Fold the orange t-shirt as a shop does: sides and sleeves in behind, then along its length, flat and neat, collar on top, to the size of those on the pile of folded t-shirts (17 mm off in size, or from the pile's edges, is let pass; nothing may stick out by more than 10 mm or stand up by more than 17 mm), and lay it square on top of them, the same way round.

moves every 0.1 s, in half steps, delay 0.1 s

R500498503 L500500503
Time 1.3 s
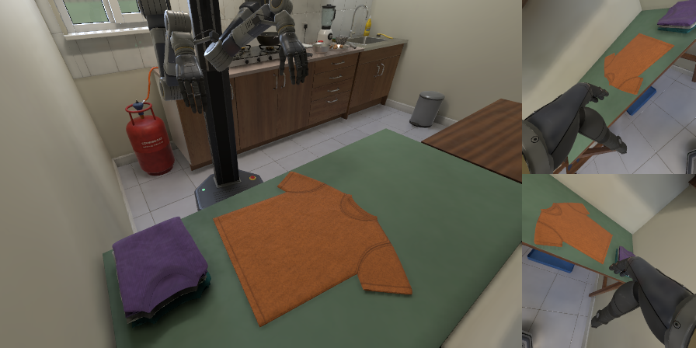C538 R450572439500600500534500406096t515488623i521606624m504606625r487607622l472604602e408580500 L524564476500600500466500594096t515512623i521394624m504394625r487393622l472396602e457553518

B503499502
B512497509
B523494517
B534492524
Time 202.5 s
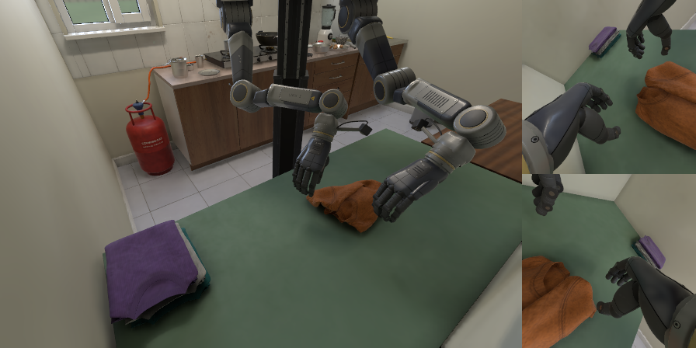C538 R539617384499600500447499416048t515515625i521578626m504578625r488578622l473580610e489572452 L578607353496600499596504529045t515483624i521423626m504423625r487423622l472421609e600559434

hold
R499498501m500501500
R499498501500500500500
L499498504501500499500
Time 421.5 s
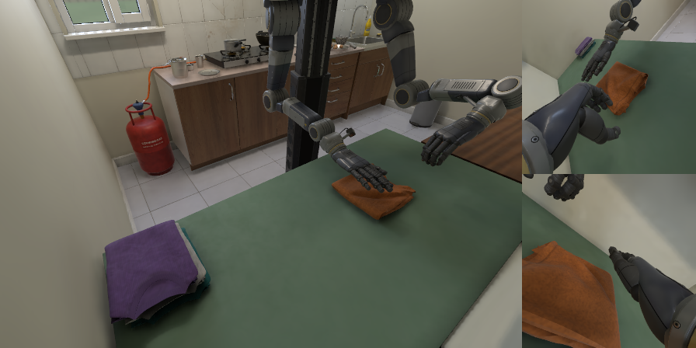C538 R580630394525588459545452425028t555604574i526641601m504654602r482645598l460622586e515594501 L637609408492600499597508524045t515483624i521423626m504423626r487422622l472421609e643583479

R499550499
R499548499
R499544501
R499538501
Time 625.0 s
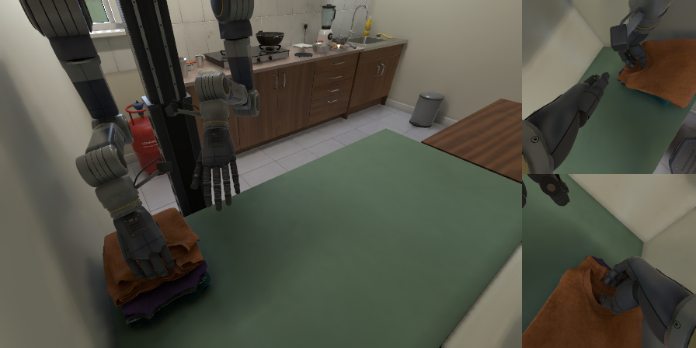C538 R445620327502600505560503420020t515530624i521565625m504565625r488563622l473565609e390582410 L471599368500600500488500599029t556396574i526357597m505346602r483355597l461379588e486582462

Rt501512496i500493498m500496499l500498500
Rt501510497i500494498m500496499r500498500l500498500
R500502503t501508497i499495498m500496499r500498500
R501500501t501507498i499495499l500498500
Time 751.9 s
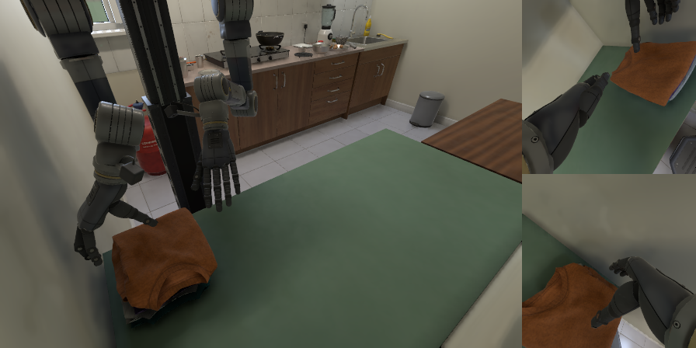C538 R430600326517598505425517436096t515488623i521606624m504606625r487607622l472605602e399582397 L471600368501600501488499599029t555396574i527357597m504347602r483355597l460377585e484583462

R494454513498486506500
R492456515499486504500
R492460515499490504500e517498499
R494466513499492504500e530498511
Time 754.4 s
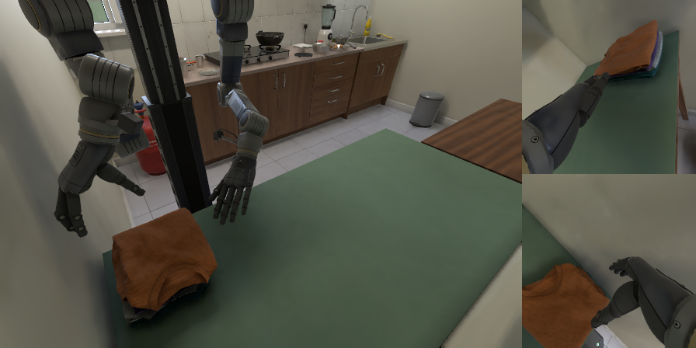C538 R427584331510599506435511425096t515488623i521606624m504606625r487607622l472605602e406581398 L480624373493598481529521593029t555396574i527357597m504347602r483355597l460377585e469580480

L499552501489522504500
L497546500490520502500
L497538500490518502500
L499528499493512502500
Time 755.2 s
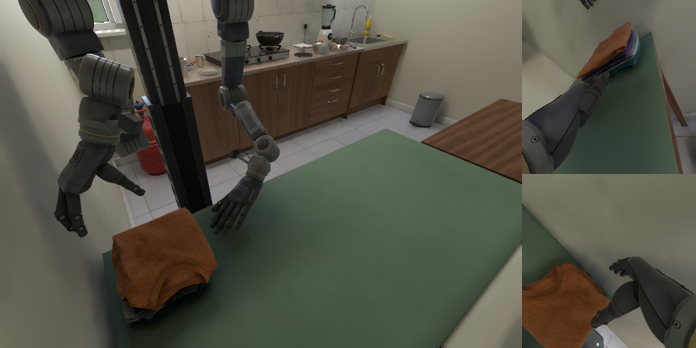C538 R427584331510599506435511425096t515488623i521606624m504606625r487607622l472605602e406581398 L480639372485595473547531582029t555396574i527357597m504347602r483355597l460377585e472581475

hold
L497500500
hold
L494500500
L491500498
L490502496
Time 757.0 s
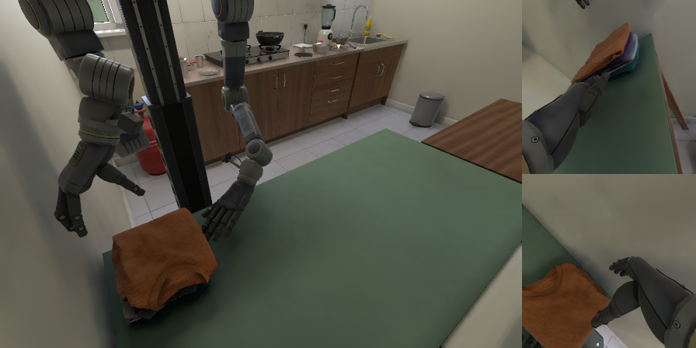C538 R427584331510599506435511425096t515488623i521606624m504606625r487607622l472605602e406581398 L473640368485595473547531583029t555396574i527357597m504347602r483355597l460377585e474582473

L491500495m500500499
L490500494
L488498495
L490498496m501500500
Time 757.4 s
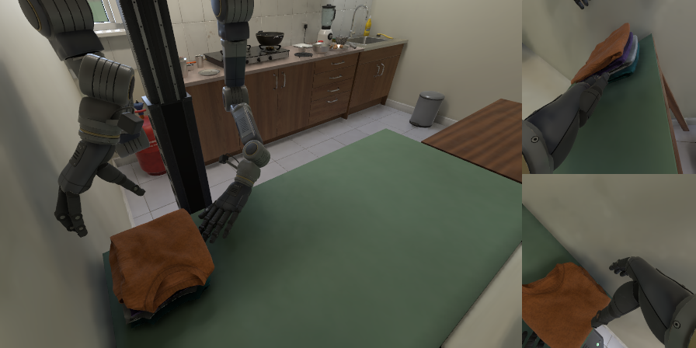C538 R427584331510599506435511425096t515488623i521606624m504606625r487607622l472605602e406581398 L471640367485595473547531583029t555396574i527357597m504347602r483355597l460377585e475582473

L490500496m501499500
L491500495
L493498496
L496498499m501499499
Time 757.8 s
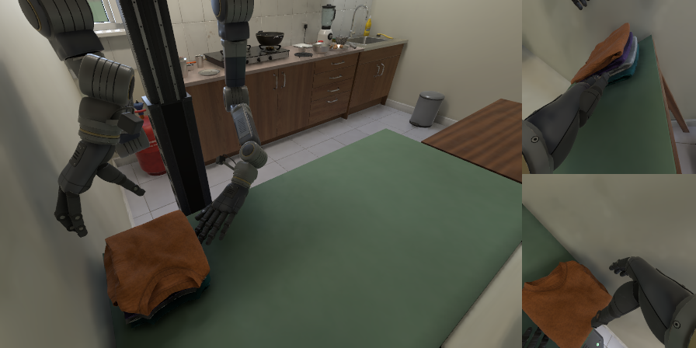C538 R427584331510599506435511425096t515488623i521606624m504606625r487607622l472605602e406581398 L469640366485595473547531583029t555396574i527357597m504346602r483355597l460377585e476582472

L496500499m501499498
L497500500
hold
Lm500500501
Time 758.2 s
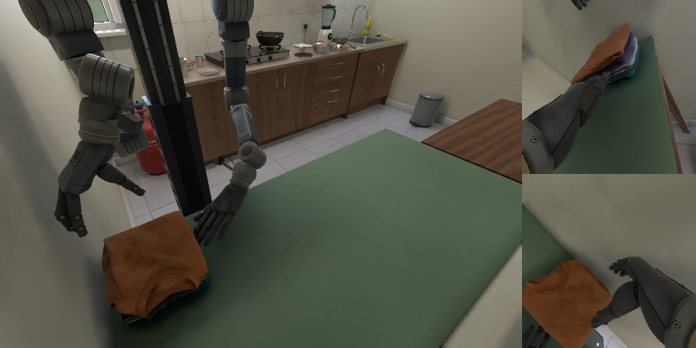C538 R427584331510599506435511425096t515488623i521606624m504606625r487607622l472605602e406581398 L468640365485595473547531583029t555396574i527357597m505346601r483355597l460377585e476582472

Lm500501501
L500498503
L505498507
L513498512
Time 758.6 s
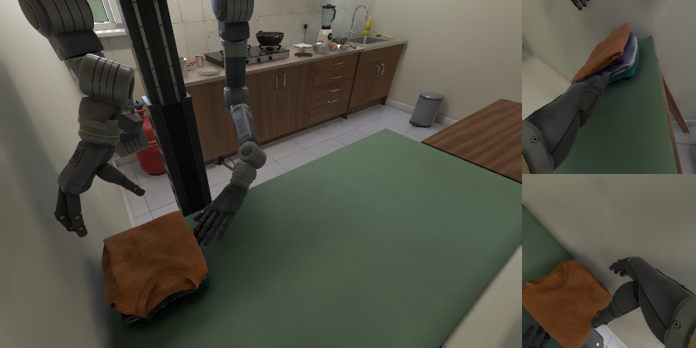C538 R427584331510599506435511425096t515488623i521606624m504606625r487607622l472605602e406581398 L468640365485595473547531582029t555396574i527357597m505347602r483355597l460377585e476582472

L521496519
L525494523501502499500
L521486519
L516476512500504500500
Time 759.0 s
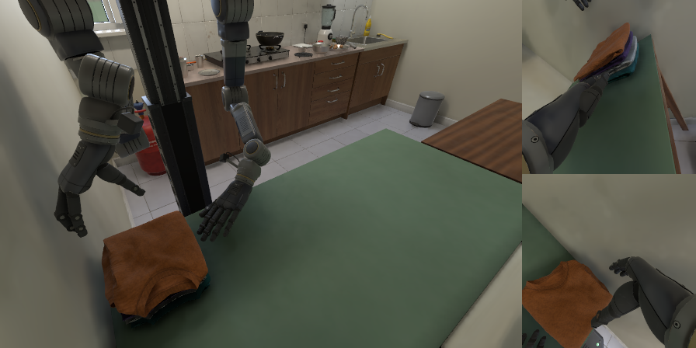C538 R427584331510599506435511425096t515488623i521606624m504606625r487607622l472605602e406581398 L473639368485595473548531582029t555396574i527357597m505347602r483355597l460377585e474582474

L510458506499508501500
L509446502499508501500
L503452497499508501500
L495464493499510501500
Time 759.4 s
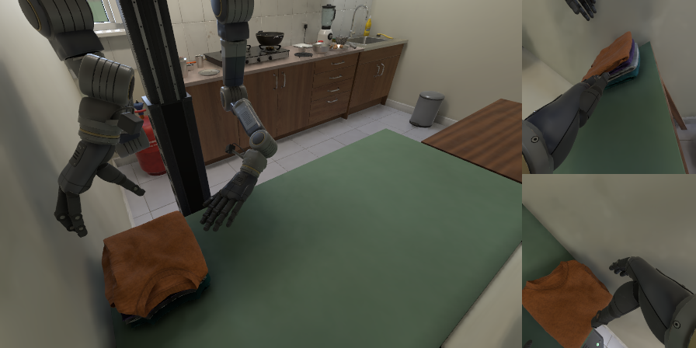C538 R427584331510599506435511425096t515488623i521606624m504606625r487607622l472605602e406581398 L475631370483595473551532580029t555396574i527357597m505347602r483355597l460377585e474582474

L482474484499512501500
L469480475499514501500
L458484469499512501500
L454488465499512501500
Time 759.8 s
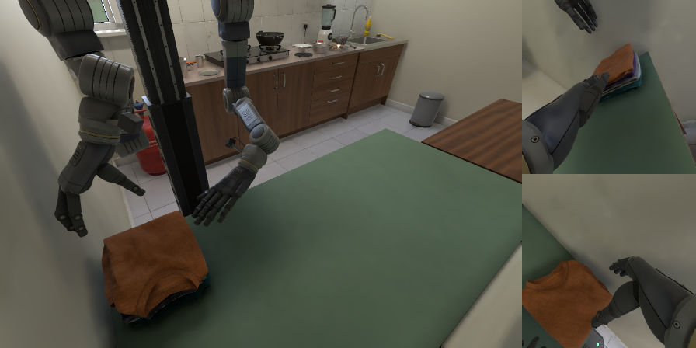C538 R427584331510599506435511425096t515488623i521606624m504606625r487607622l472605602e406581398 L472624366480594474558533574029t555396574i527357597m505347602r483355597l460377585e477582470

L455494466500512500500
L458496469499510501500
L460498470499510501500
L458500469497510500500
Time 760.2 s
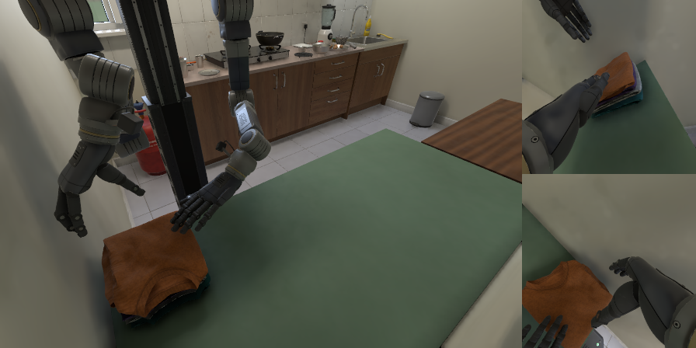C538 R427584331510599506435511425096t515488623i521606624m504606625r487607622l472605602e406581398 L462623358477594476564534569029t555396574i527357597m505347602r483355597l460377585e482583463

L460500467497510500500
L460500467499510501500
L461500468499508501500
L461502471499508501500
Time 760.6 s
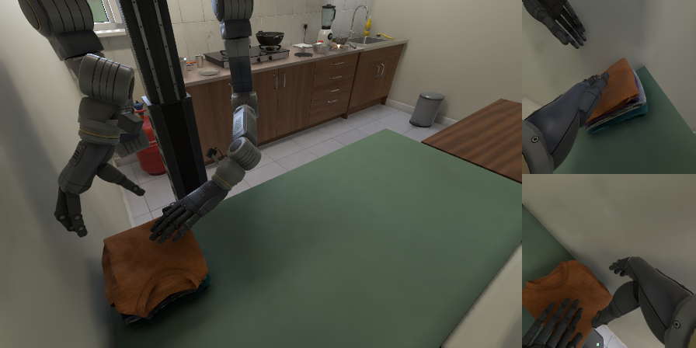C538 R427584331510599506435511425096t515488623i521606624m504606625r487607622l472605602e406581398 L453623351475594477569534564029t555396574i527357597m505347602r483355597l460377585e486582454

L464502474499510501500
L469502478499510501500
L474510485
L480516490
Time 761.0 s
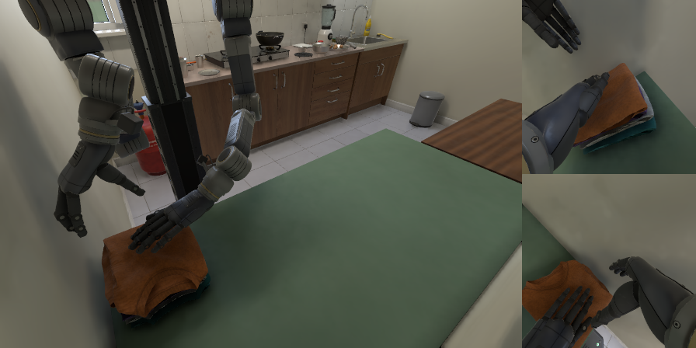C538 R427584331510599506435511425096t515488623i521606624m504606625r487607622l472605602e406581398 L445624345472594478573535558029t555396574i527357597m505347602r483355597l460377585e488580445

L487516494
L493514496
L494508500
hold
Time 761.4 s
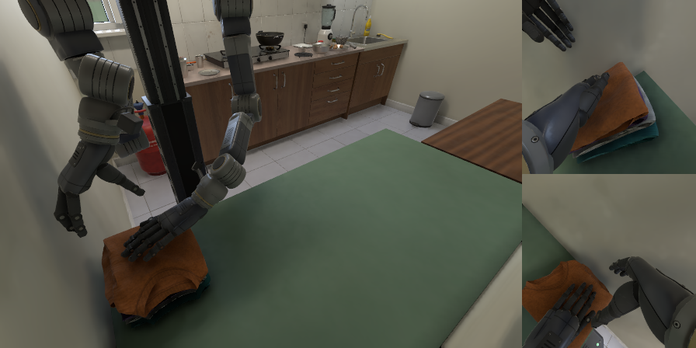C538 R427584331510599506435511425096t515488623i521606624m504606625r487607622l472605602e406581398 L442628343472594479573535558029t555396574i527357597m505347602r483355597l460377585e488579442

hold
hold
L501500501
L501504501
L500508503
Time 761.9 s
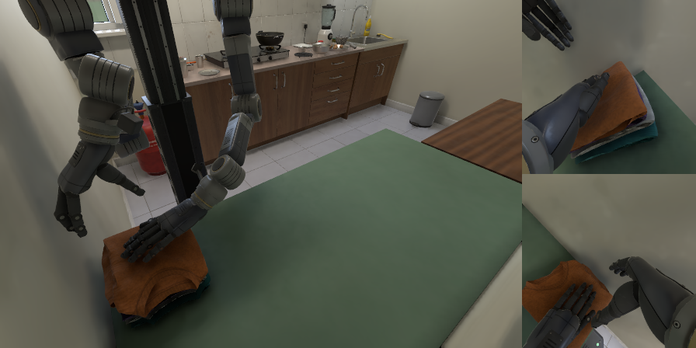C538 R427584331510599506435511425096t515488623i521606624m504606625r487607622l472605602e406581398 L442628343472593478573536558029t555396574i527357597m505347602r483355597l460377585e488579442

L500508503
L500508503
L499508501
L499508501
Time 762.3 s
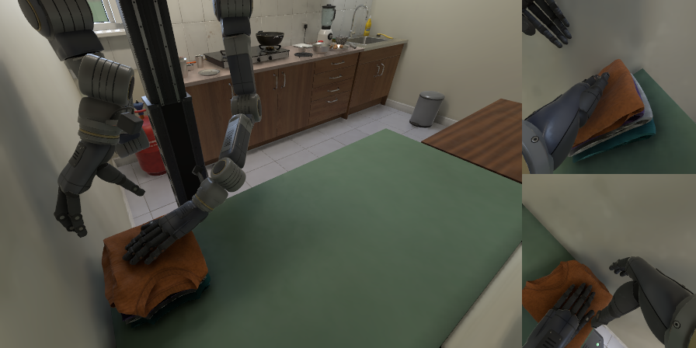C538 R427584331510599506435511425096t515488623i521606624m504606625r487607622l472605602e406581398 L442630343472593478573536558029t555396574i527357597m505347602r483355597l460377585e488579442

L500508503
L500508503
L499510501
L499508501
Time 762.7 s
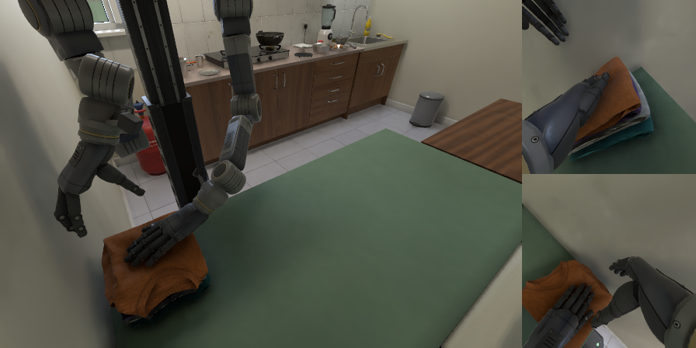C538 R427584331510599506435511425096t515488623i521606624m504606625r487607622l472605602e406581398 L442632343472593478573536558029t555396574i527356597m505347602r483355597l460377585e488579441

L500508503
L500510503
L499510501m499500501
L500512503
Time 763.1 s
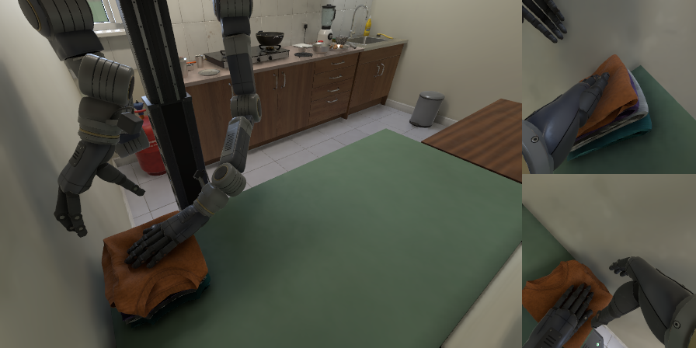C538 R427584331510599506435511425096t515488623i521606624m504606625r487607622l472605602e406581398 L442634342471593478573536558030t555396574i527356596m505346600r483355596l460377585e487579441

L500514503i500502502
L499498501500500500500m499503503r499501502
L499496501501500499500
Li500503503m500503503r499502503
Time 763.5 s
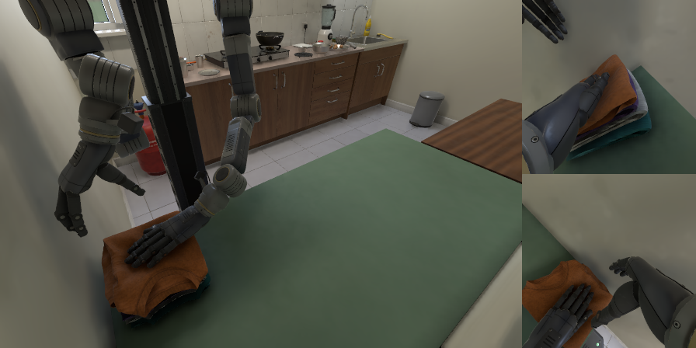C538 R427584331510599506435511425096t515488623i521606624m504606625r487607622l472605602e406581398 L441634342470593477573538557030t555396574i527356596m504346601r482354597l460377585e487579441

L500502503503500497500
Li500502503
L500502503r500501501
hold
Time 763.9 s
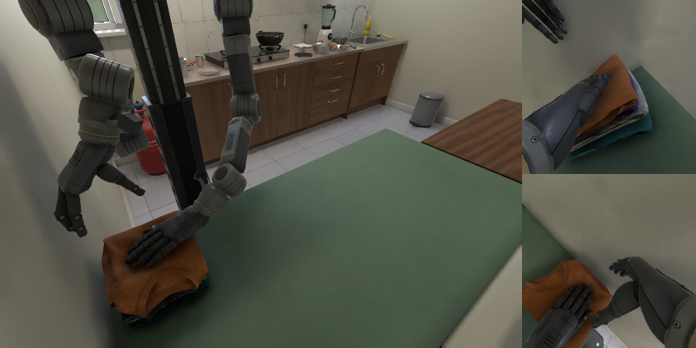C538 R427584331510599506435511425096t515488623i521606624m504606625r487607622l472605602e406581398 L441634342471593477573537558029t555396574i527356596m504346601r482355598l460377585e487579441

L500504503503502497500
hold
L500506503
hold
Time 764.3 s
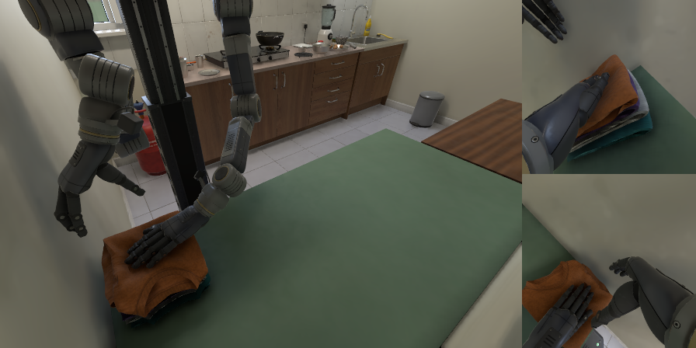C538 R427584331510599506435511425096t515488623i521606624m504606625r487607622l472605602e406581398 L442634342471593478573537557029t555396574i527356597m504346601r482355598l460377585e487579440

L499506504m499502503
hold
L497506503i500503502m500503503
L496506502m500503503
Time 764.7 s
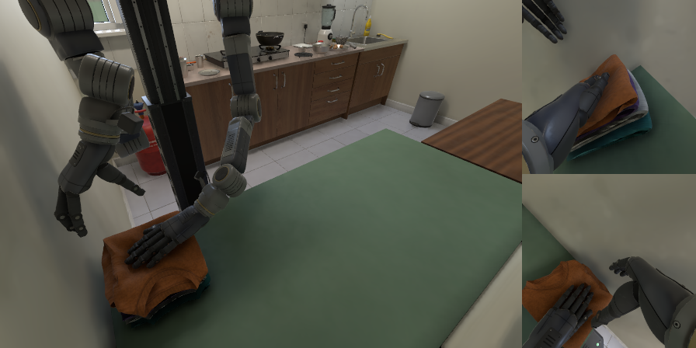C538 R427584331510599506435511425096t515488623i521606624m504606625r487607622l472605602e406581398 L442634342471593477573537557030t555396574i527356597m504346602r482355597l460377585e487579440

L494506500m500503503r501502501
L493508499503500497500
L493508499i500502503
L493508499i500502503
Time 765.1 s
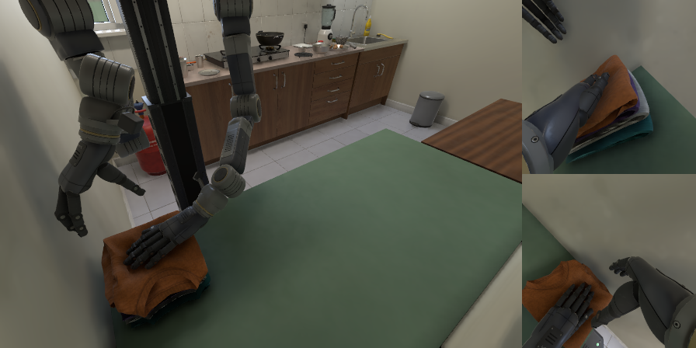C538 R427584331510599506435511425096t515488623i521606624m504606625r487607622l472605602e406581398 L441634342471593477573537557029t555396574i527357596m504347602r483356597l460377585e487579440

L493508499r500501501
L493508499
L491508498
L491508498i501502503r500501502
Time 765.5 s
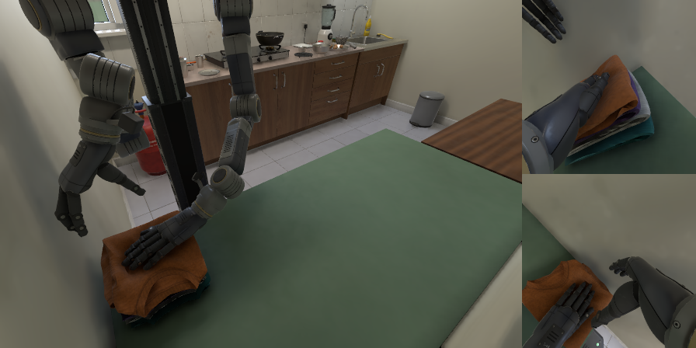C538 R427584331510599506435511425096t515488623i521606624m504606625r487607622l472605602e406581398 L440634341470593477573538557029t555396574i527357597m504347602r483356597l460377585e487579439

L491508498
L490508499r500501502
Lr500501501
hold
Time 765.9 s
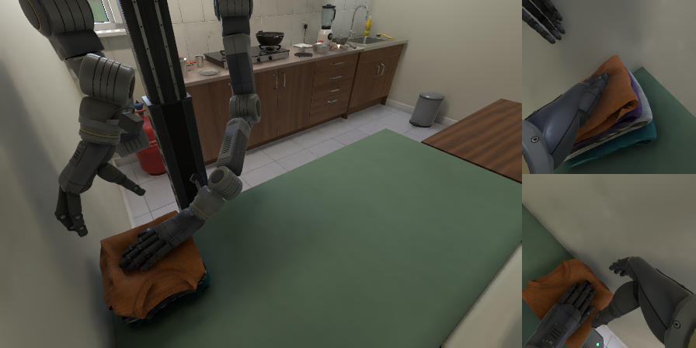C538 R427584331510599506435511425096t515488623i521606624m504606625r487607622l472605602e406581398 L439634340470592476573538557029t555396574i527356597m504347602r483355598l460377585e487578438

hold
Lm500502502
hold
Lr500500501
Li500503502
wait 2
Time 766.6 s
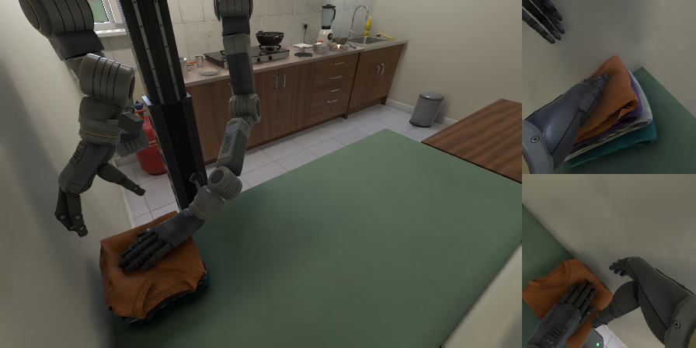C538 R427584331510599506435511425096t515488623i521606624m504606625r487607622l472605602e406581398 L439634340470593477573538557029t555396574i527357597m504347602r482354597l460377585e487578438

hold
hold
Li500502503r500501500
Lm501502503
L497502503r500501501
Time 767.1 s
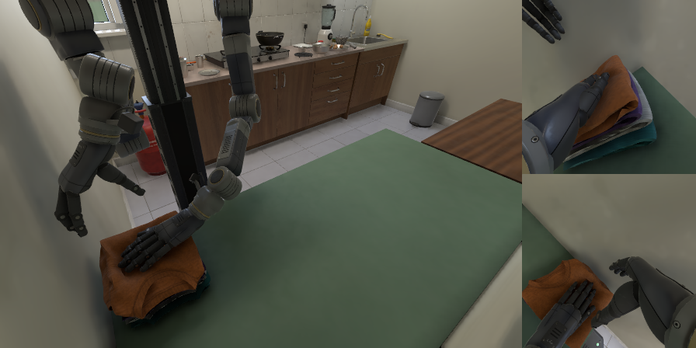C538 R427584331510599506435511425096t515488623i521606624m504606625r487607622l472605602e406581398 L439634340470593477573538557029t555396574i527357596m504347602r482355597l460377585e487578438

L497494503
L497482503
L497468503
L500462503503496497500
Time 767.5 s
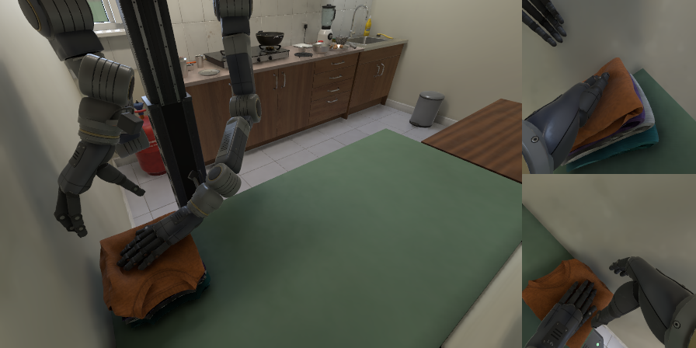C538 R427584331510599506435511425096t515488623i521606624m504606625r487607622l472605602e406581398 L438632340471593478573536557027t555396574i526358599m505348604r482356598l460377585e487578438

L506462505504488496500i500498498m500499498r500500499
L507472507503488497500
L506486505m499498498
Lr500499500
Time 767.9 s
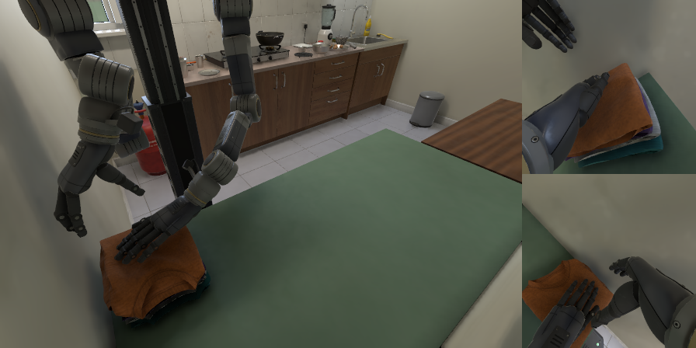C538 R427584331510599506435511425096t515488623i521606624m504606625r487607622l472605602e406581398 L439625341475594478570534563028t555396574i527357597m505348603r482356597l460377585e487579442

hold
hold
L503498503501498499500
L509496508501496499500r500500499
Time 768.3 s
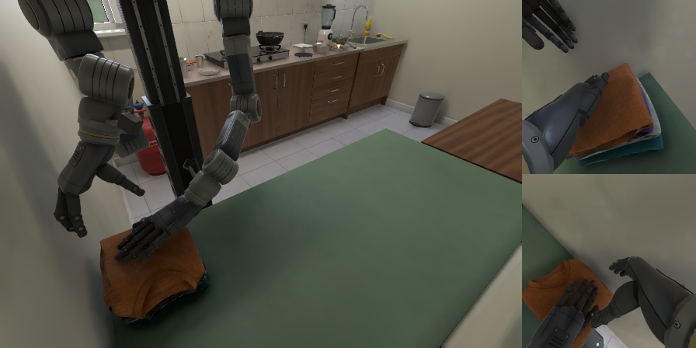C538 R427584331510599506435511425096t515488623i521606624m504606625r487607622l472605602e406581398 L440625341475594478570533563029t555396574i527357597m504346602r482355597l460377585e487580442

L518492513501494499500
L527488518503490497500r500500499
L534484522504484496500
L540482527504482496500r500500501
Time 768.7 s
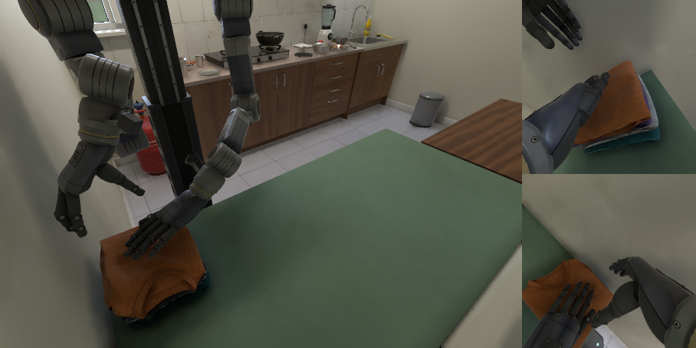C538 R427584331510599506435511425096t515488623i521606624m504606625r487607622l472605602e406581398 L445623344478595478566531568029t555396574i527357597m504346602r482355597l460377585e487581446

L541480529504482496500
L538480526505482494500
L534480525505480494500
L533480523507478495500r500500499
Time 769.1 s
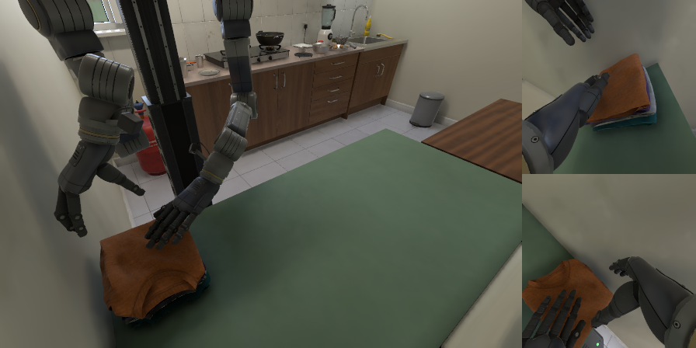C538 R427584331510599506435511425096t515488623i521606624m504606625r487607622l472605602e406581398 L454619349485597479557526578029t555396574i527357597m504346602r482355598l460377585e485582455

L530482524508478497500
L528482522508476497500r500500499
L527480524508476497500
L527480524508476497500
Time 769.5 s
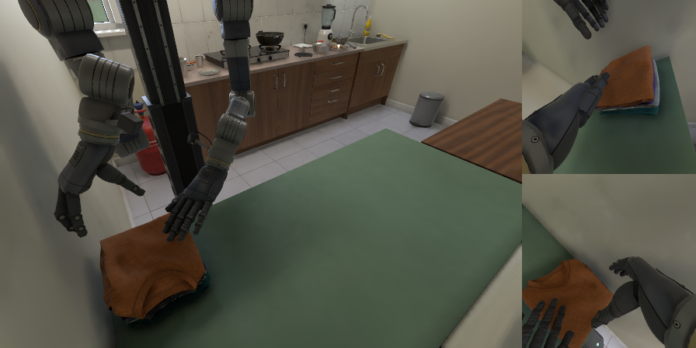C538 R427584331510599506435511425096t515488623i521606624m504606625r487607622l472605602e406581398 L461615354491598482542520588029t555396574i527357597m504346602r482355597l460377585e483583461

L524480524508476497500
L521482524510476498500
L521482524510476498500
L520482523508478497500
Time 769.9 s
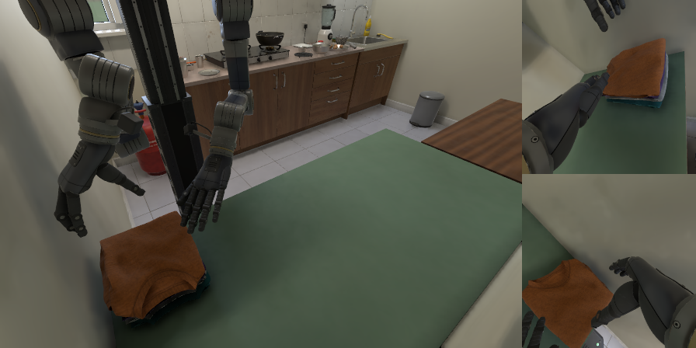C538 R427584331510599506435511425096t515488623i521606624m504606625r487607622l472605602e406581398 L467611360495599488525513596029t555396574i527357597m504346602r482355597l460377585e481583465

L517480523510478495500
L517480523511476496500
L514480523510476498500
L513482522508476497500
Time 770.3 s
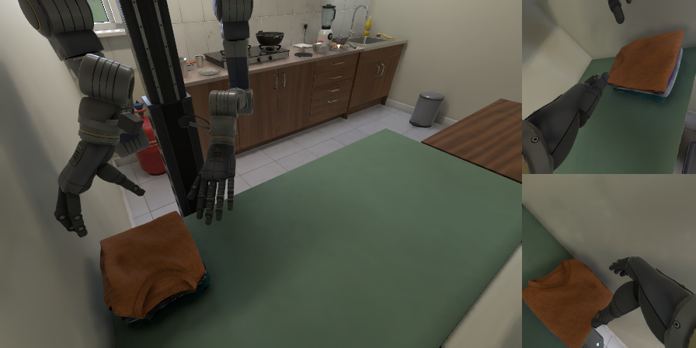C538 R427584331510599506435511425096t515488623i521606624m504606625r487607622l472605602e406581398 L471607365499600495507505600029t555396574i527357597m504346602r482355597l460377585e481583466

L510484519508478497500
L505484518507482498500
L504488514505486497500
L504492511504490498500
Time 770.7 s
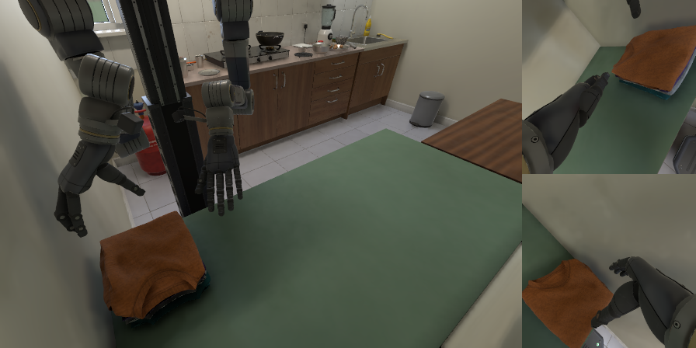C538 R427584331510599506435511425096t515488623i521606624m504606625r487607622l472605602e406581398 L473603369502600500492500600029t555396574i527357597m504346602r482355597l460377585e481583466

L502496507503494500500
hold
hold
hold
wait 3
